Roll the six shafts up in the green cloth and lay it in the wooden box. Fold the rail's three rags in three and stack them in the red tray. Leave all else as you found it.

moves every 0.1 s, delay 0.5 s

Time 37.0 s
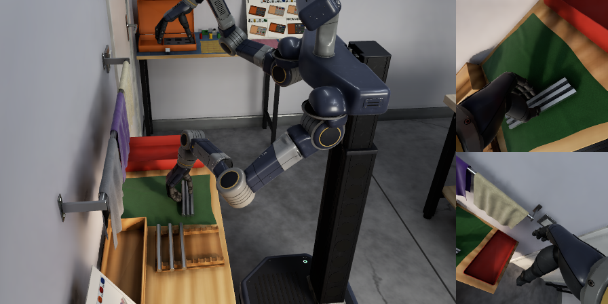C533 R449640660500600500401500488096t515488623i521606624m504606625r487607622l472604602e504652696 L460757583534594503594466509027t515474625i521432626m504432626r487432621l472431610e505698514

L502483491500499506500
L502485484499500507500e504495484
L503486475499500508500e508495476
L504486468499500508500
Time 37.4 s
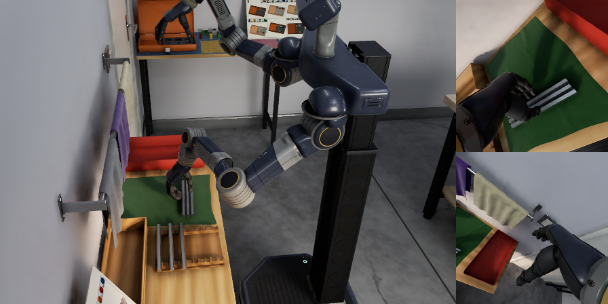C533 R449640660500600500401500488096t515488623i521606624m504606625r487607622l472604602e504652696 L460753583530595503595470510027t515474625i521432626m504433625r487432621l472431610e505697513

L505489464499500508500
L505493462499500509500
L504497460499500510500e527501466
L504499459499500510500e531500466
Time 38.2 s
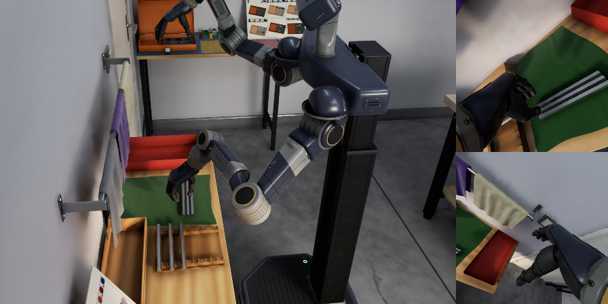C533 R449640660500600500401500488096t515488623i521606624m504606625r487607622l472604602e504652696 L461743562508600501599492512027t515474625i521432626m504432625r487432621l472431610e515697495

L503501458499499508500e540495480
L504502464499499506500e534494485
L504505469
L503508473500500502500
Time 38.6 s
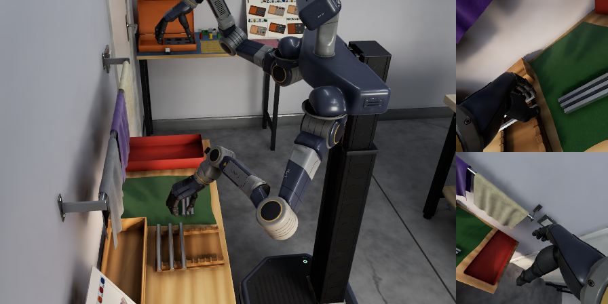C533 R449640660500600500401500488096t515488623i521606624m504606625r487607622l472604602e504652696 L462743540490599499599510513027t515474625i521432626m504432625r487432621l472431610e537697477

L503512479
L503513485500500501500
L502512492
L501511497
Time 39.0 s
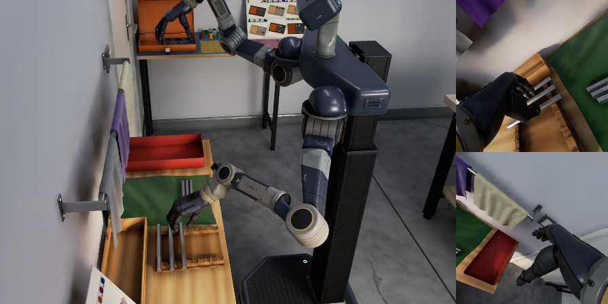C533 R450640660500600500401500488096t515488623i521606624m504606625r487607622l472604602e504652696 L463744525481598497597519514027t515474625i521432626m504432625r487432621l472431610e550695471

L501510500
L501509501
L501506500e498502501
L501504500e497500500
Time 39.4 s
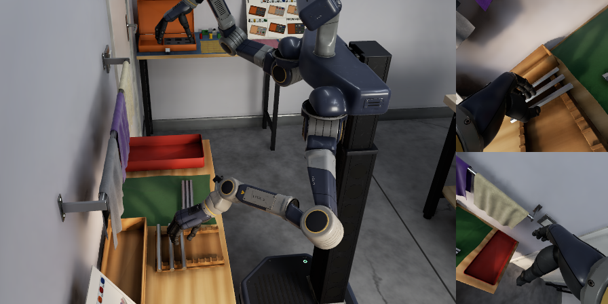C533 R450640660500600500401500488096t515488623i521606624m504606625r487607622l472604602e504652696 L464750517479598497597521513027t515474625i521432626m504432625r487432621l472431610e559695469

hold
hold
hold
L500499500t500494500i500506500m500504501r500505500l501506500
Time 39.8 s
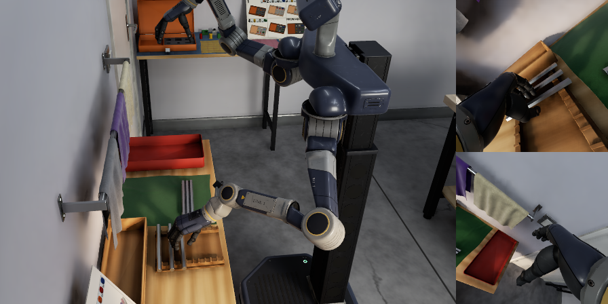C533 R449640660500600500401500488096t515488623i521606624m504606625r487607622l472604602e504652696 L464754517479598497597521514027t515474625i521432626m504432625r487432621l472431610e560697470

L499499499
Lt500495500i500506500m500505500r500505500l500506500
L500500500t500495500i500506500m500506500r500505500l500506500
Lt500495500i500506500m500506500r500505500l500506500
Lt500500499i500507500m500506500r500505500l500506500
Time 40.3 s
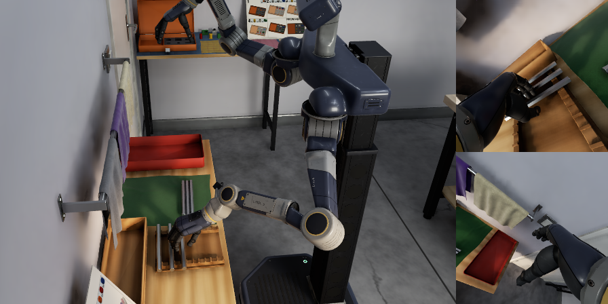C533 R449640660500600500401500488096t515488623i521606624m504606625r487607622l472604602e504652696 L464755517479598497597521514024t515473625i521434626m504433625r487433621l472432610e560697470

Lt500498499i500503499m500501499r500506500l500505500
Lt501490497i500506497m500502498r500506500
Lt502481494i500508496m500503498
Lt503476492i499510496m500505498r501504499
